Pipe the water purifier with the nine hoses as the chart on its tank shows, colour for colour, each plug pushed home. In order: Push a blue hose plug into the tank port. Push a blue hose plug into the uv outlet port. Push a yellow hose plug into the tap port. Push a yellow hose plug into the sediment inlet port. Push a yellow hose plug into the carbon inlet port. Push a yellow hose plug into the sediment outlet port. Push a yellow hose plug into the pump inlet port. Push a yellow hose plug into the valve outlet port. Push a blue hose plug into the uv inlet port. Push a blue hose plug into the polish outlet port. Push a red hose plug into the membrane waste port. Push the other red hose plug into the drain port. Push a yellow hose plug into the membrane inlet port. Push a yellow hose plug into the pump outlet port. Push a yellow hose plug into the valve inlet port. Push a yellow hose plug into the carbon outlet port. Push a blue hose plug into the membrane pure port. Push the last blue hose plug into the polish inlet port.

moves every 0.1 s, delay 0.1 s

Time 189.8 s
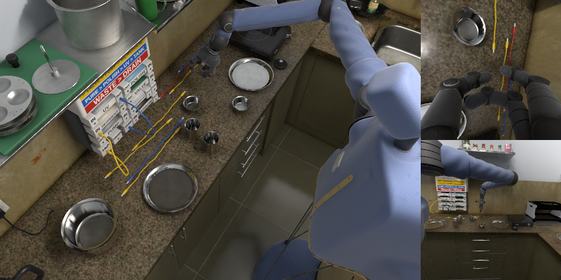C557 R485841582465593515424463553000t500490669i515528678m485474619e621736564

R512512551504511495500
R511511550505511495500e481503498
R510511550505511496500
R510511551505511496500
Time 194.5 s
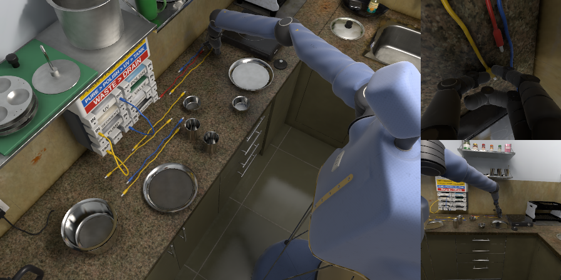C557 R502875661497589546452458577000t500487669i515509675m485474619e581756552

Rt500509494
Rt500513493
Rt500517491i500481491
Rt500520490i500481492
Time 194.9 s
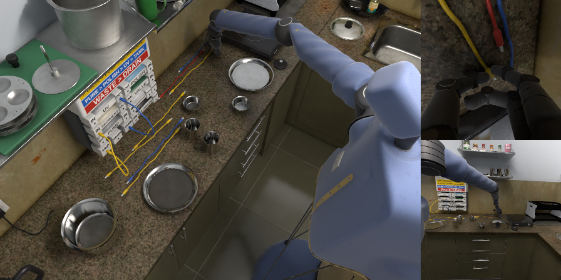C557 R502875660497589546452458577000t500487668i515508674m485474619e581756552

R502499497
R502495496t500504501i500494499
R503488494499500500500t500507498i500489497
R506479488499500501500t500509494i500483494e514487508
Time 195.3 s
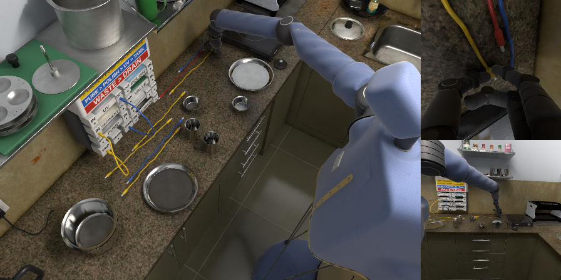C557 R502873659497589546452459577000t500488671i515510676m485474619e583755553

R511471483498499501500t500508494i500480491
R516467479497498501500i500479489
R517464478497498502500i500479488
R519461475496499502500
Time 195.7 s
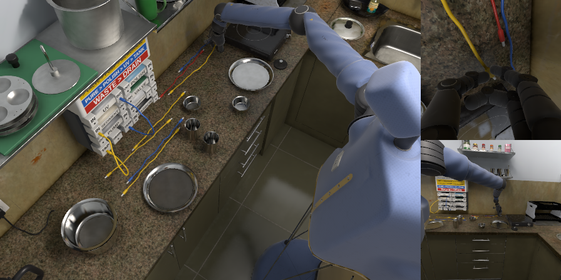C557 R507861652494590544451459577000t500486670i515506675m485474619e601745560

R520455471496499502500
R524451466495498503500
R528448463495497503500e551475507
R530448462494497503500
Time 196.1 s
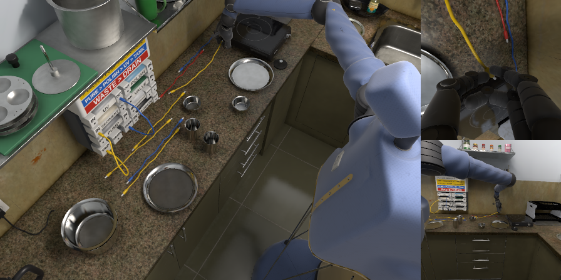C557 R517842639489591539451461578000t500485670i515506675m485474619e624734564

R530449461494497503500
R531451460493497503500
R530451459493497503500
R528451458494497504500
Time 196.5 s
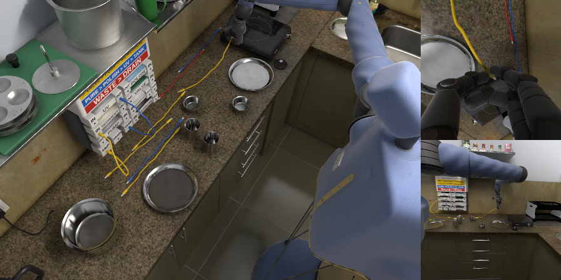C557 R529822623483593532449464578000t500485670i515506675m485474619e647727564

R527452456494497504500
R526454453494496504500
R523455451493495504500
R519457449493495505500
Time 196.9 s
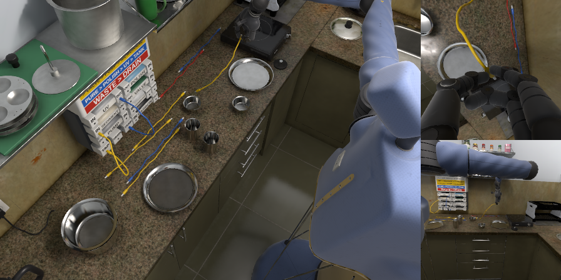C557 R540803604475594524447466578000t500485670i515506675m485474619e666723560

R515459448494494505500
R510462445495494505500
R505465443495493505500
R501469444495493506500e519502494
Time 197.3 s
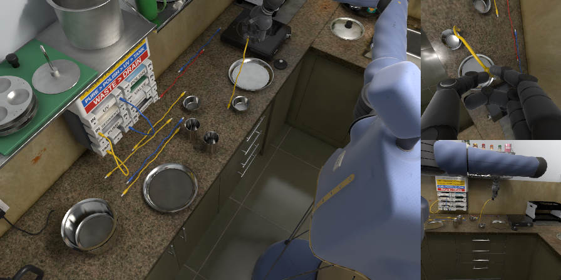C557 R544787581466593517443466575000t500485670i515506675m485474619e678721556

R499473448495494505500
R498478455496494505500
R498483462497495504500
R497486469497496503500
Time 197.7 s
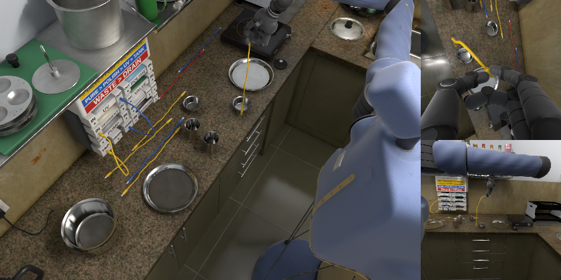C557 R543779563459591510440465572000t500485670i515506675m485474619e683722554

R495488473497496503500
R495492479
R497494486499498502500
R499496491
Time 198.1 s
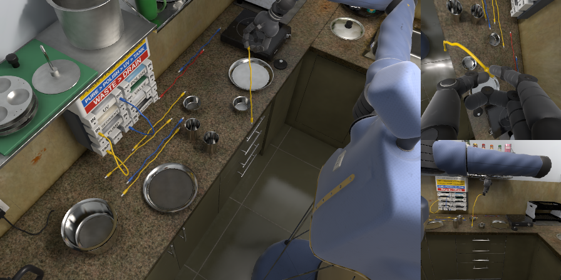C557 R541776555456589507439464570000t500485670i515506675m485474619e683721554

hold
hold
hold
hold
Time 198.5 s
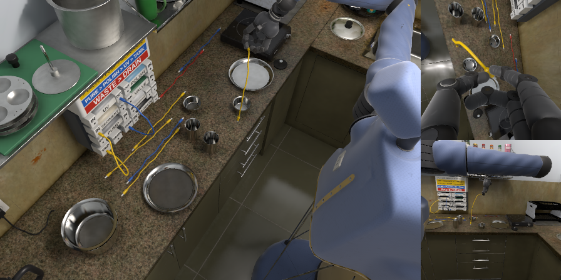C557 R541775554455589506438464570000t500485670i515506675m485474619e683721554

hold
R499497494
R497496488500499501500
R493495479499497503500
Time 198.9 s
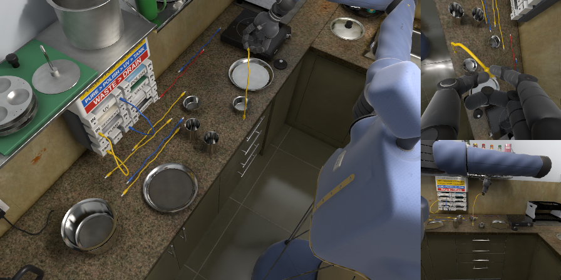C557 R540775552455589506438464570000t500485670i515506675m485474619e683721554

R489495472499496504500
R487495468500496504500
R484495466500495504500
R481495461499495505500
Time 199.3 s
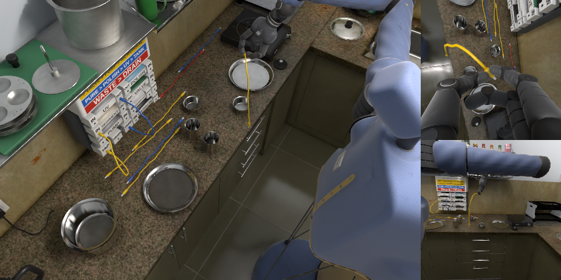C557 R534773540450586503436461566000t500485670i515506675m485474619e680721555

R477495455499494506500
R473495451500493506500
R470496447501493507500
R467497447501493507500
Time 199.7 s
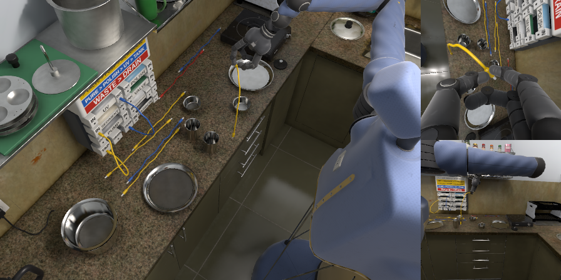C557 R523772520443582499434455560000t500485670i515506675m485474619e669721559

R466498448501493507500
R464498450501493507500
R462499452502494507500
R460499453503494506500
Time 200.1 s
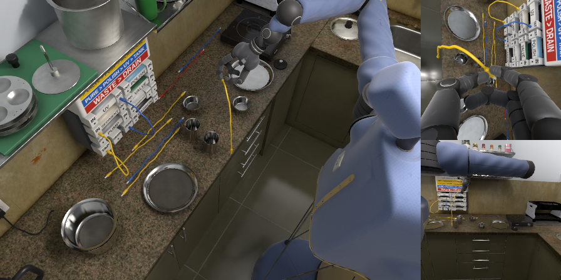C557 R507772500436576495433447553000t500485670i515506675m485474619e649722563

R457499454503494506500e443496504
R455499456503494506500
R452498458505495506500
R451500461505495505500
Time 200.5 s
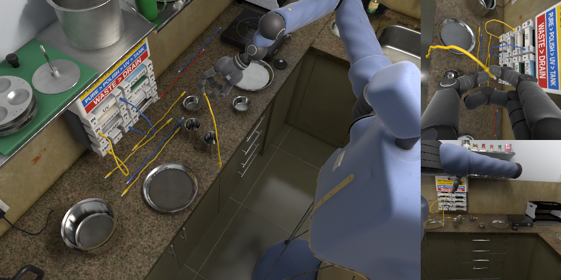C557 R487772482430571494434439544000t500485670i515506675m485474619e620721564

R449499466506496504500e435500492
R448498470506497504500
R446498472507497503500
R446500476507497502500
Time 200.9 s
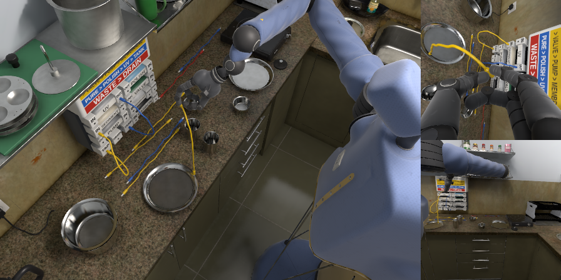C557 R465772469428569496434433535000t500485670i515506675m485474619e590721559

R444498480508498502500e442499480
R446498484508499501500e447497478
R452498488507499501500e457498481
R460497491506499501500e467499484
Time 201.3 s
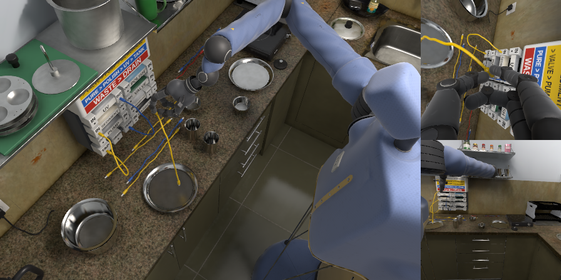C557 R442772462427568501434429526000t500485670i515506675m485474619e566719550

R469498494505500501500e474500487
R474498495504500500500e478501488
R476498496503500500500e481501490
R481499498503500500500
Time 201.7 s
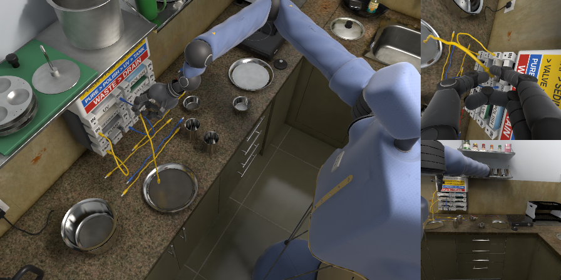C557 R429772460427568504434428521000t500485670i515506675m485474619e556718544

R488498499
R495498499
hold
hold
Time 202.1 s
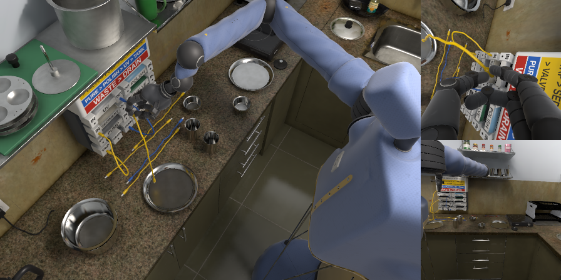C557 R426772460427568505434428520000t500485670i515506675m485474619e553718542

R502499498501500500500
R501499498
hold
hold
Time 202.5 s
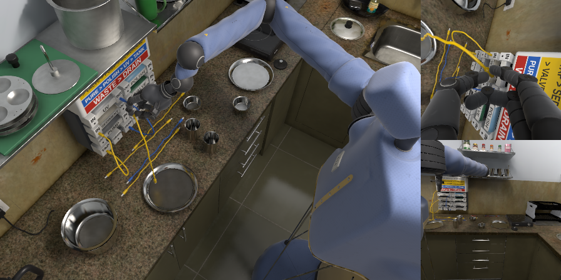C557 R426772460427568506434428520000t500485670i515506675m485474619e553718542

hold
hold
hold
hold
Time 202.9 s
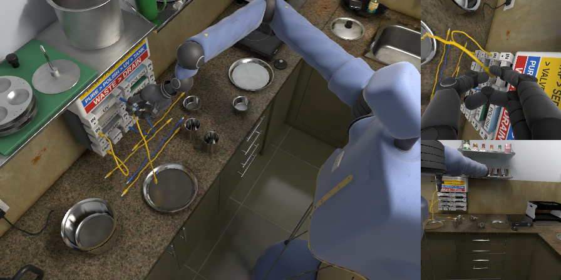C557 R426772460427568506434428520000t500485670i515506675m485474619e553718542

hold
hold
hold
hold
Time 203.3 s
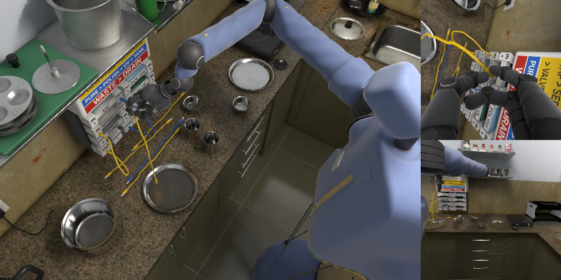C557 R426772460427568506434428520000t500485670i515506675m485474619e553718542

hold
R501503499
R502508501
R505517505500499500500
R509523509500498500500
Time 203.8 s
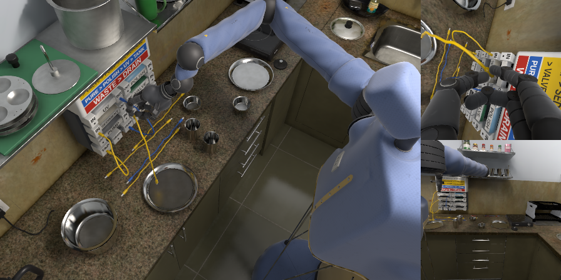C557 R426775461427568506434428519000t500485670i515506675m485474619e555721543

R515529515500496500500e530520519
R522532519501494499500
R528531524501492499500
R529528524500491499500
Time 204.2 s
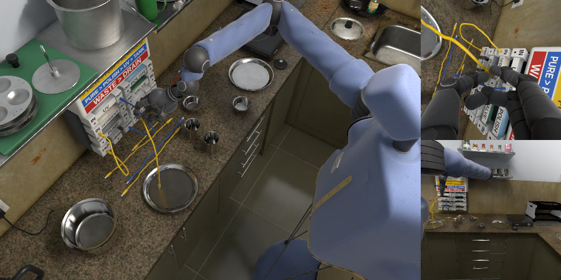C557 R433788468428569502432428514000t500485670i515506675m485474619e569729551

R530530525500490499500e557519523
R529531525501490500500e557515521
R526533526500490500500
R523537524500490500500
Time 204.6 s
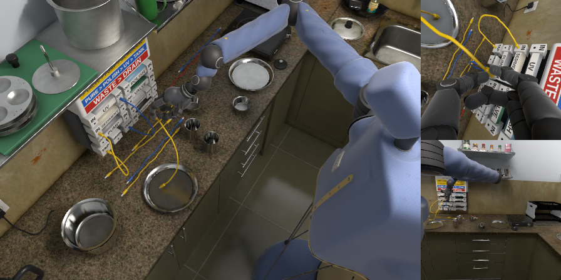C557 R445801479428570493430429504000t500485670i515506675m485474619e590735559

R518539523499491500500
R515542522499492500500
R510543520499492500500e525511504
R507544519499492501500
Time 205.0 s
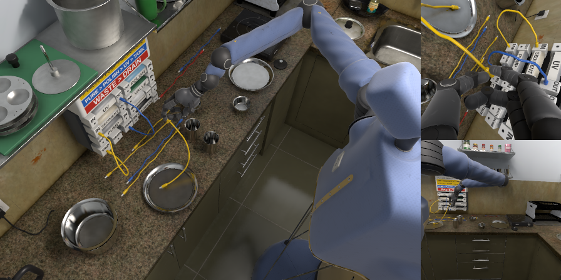C557 R452819489430570484430429496000t500485670i515506675m485474619e604741561

R501545517498493501500
R496545516498494501500
R484540512499494501500
R473533507499495501500e474515492
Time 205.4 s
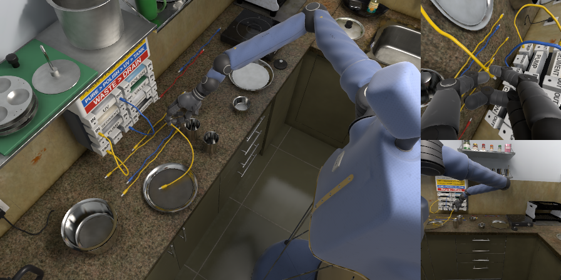C557 R451838497432569475431428490000t500485670i515506675m485474619e604748560

R462519500
R457506497500499500500
R457499497
R463497500
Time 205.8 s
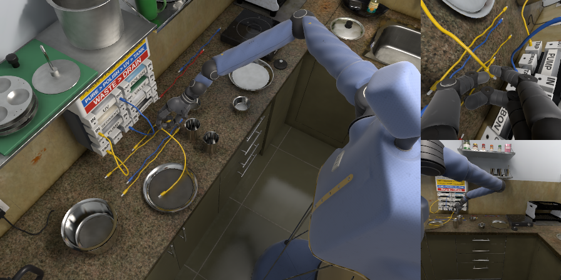C557 R435846498433568471432428488000t500485670i515506675m485474619e589752556

R471497504
R479497506e480500493
R486498505
R491498503
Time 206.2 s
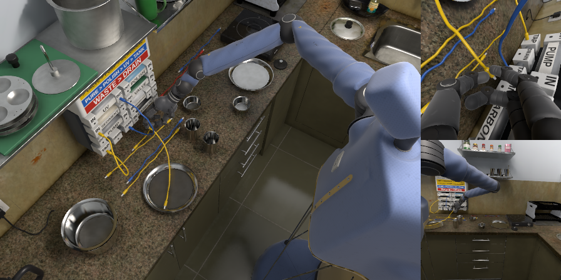C557 R423846500433568472432428488000t500485670i515506675m485474619e581753553

hold
R499497499
hold
hold
R500498499502501500500
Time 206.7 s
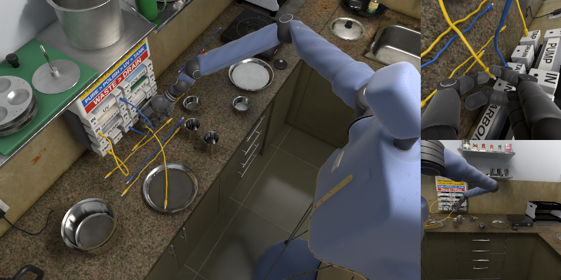C557 R421846501433568472432428488000t500485670i515506675m485474619e580753552

R498497500503502499500
R494495502504504498500
R492494503505505497500
R492495503505504497500
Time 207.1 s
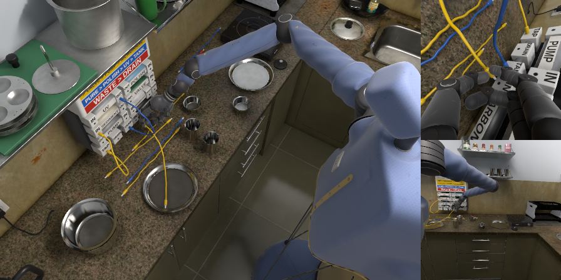C557 R419845502433571477430430488000t500485670i515506675m485474619e577752551

R494497503503503498500
R496498502
R498499502501501500500
R498499501
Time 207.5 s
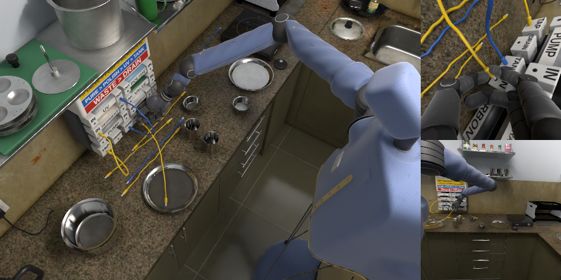C557 R417845503434573482428432488000t500485670i515506675m485474619e574751551

R498500500
R498499499
R499499500
R499498500
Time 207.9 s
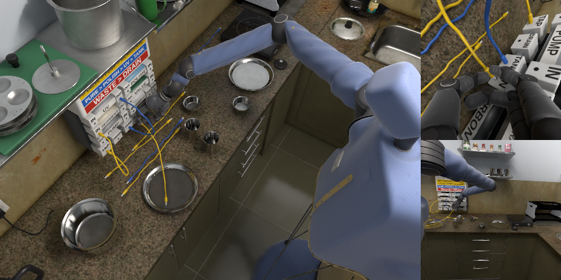C557 R416845504434573483428432488000t500485670i515506675m485474619e574751550

hold
hold
hold
R501497499
R501495500
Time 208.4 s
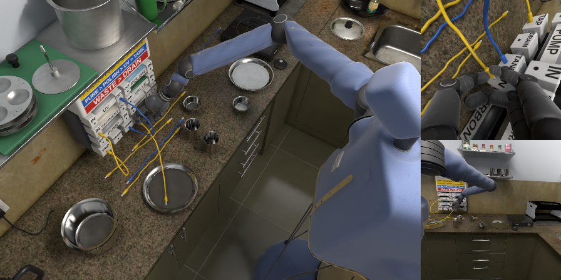C557 R415845504434573483428432488000t500485670i515506675m485474619e573751550

R501495500501501501500
R500495500501501502500
R500496500501501502500
R500497500502501503500
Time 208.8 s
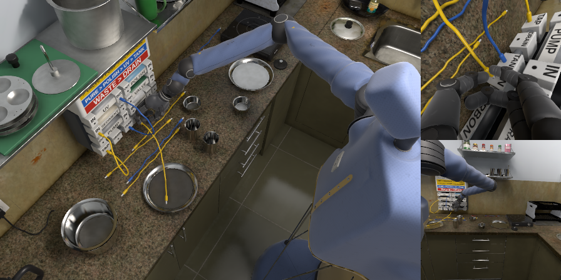C557 R415844505432572484429431488000t500485671i515505674m485474619e574751550

R500498499504503506500
R499498500505505508500e506507501
R499498500504504507500
R498498501503502504500
